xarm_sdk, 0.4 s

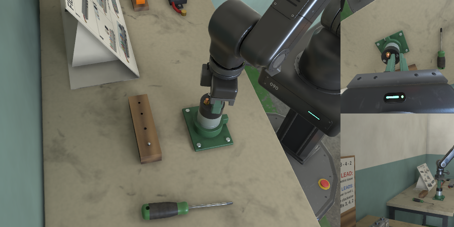R 402 -92 123, 0 0 -100, 73 68 0, 11. Camera 803 160 731, -41 -41 -82, -74 67 4
arm.set_servo_cartesian([402.0, -92.2, 123.4, 179.8, 0.2, 132.9])
arm.set_gripper_position(89)

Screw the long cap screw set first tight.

arm.set_servo_cartesian([401.9, -91.7, 123.3, 179.8, 0.2, 187.8])
